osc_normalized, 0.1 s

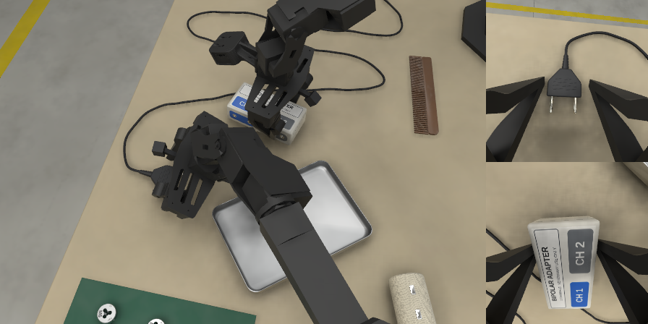R 443 -132 21, -1 -1 -100, 20 98 -1, 66. L 583 18 16, 60 -7 -79, 2 -100 10, 56. Camera 364 293 611, 16 -48 -86, -95 -30 -2

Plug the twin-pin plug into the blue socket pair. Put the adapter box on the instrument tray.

[-0.002, -0.002, -0.008, 0.000, 0.000, 0.000, -1.00, 0.001, 0.002, -0.003, 0.000, 0.000, 0.000, -0.22]
